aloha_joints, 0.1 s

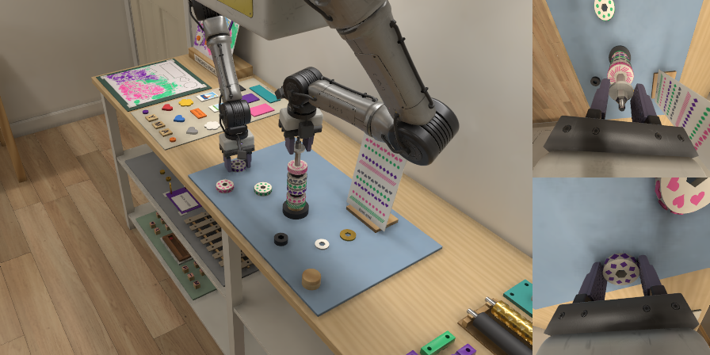R joints -33 39 -57 86 -16 -38 -1, -83 -272 823, 0 0 -100, 98 -21 0, 51. L joints -30 22 -82 116 -23 -84 -26, -106 -1 1024, -4 -12 -99, -96 29 0, 35. Torso joints 760. Camera 592 902 1737, -45 -68 -58, -83 55 0
[-0.520, 0.377, -1.426, 2.020, -0.409, -1.459, -0.445, 0.37, -0.578, 0.678, -0.998, 1.497, -0.285, -0.666, -0.010, 0.54, 0.760]

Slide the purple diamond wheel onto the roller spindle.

[-0.489, 0.441, -1.418, 2.016, -0.307, -1.267, -0.439, 0.35, -0.577, 0.678, -0.998, 1.497, -0.285, -0.666, -0.010, 0.51, 0.759]
